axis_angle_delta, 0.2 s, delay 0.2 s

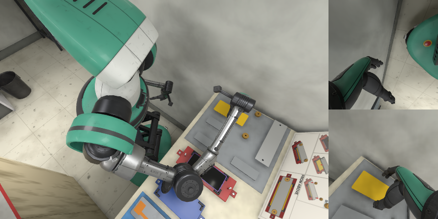R 529 83 916, 0 0 -100, 53 85 0, 82, tips 15 -2 124, 23 95 126, 6 95 125, -10 40 66, -21 39 60. L 96 308 605, -80 -2 -60, -51 -51 69, 96, tips 15 12 123, 21 -106 124, 4 -106 125, -13 -107 122, -28 -104 102. Base. Camera 275 -340 1574, -10 50 -86, 99 13 -4

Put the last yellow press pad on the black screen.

right position: -0.1 0.3 -2.5; rotation: -0.01 0.02 1.00 0.5; gripper: 8.2; index: 0.0 0.0 0.0; middle: 0.0 0.0 0.0; ring: 0.0 0.0 -0.1; little: 0.0 0.0 0.0
left position: 0.0 0.0 0.0
base: 0.0 0.0 0.0
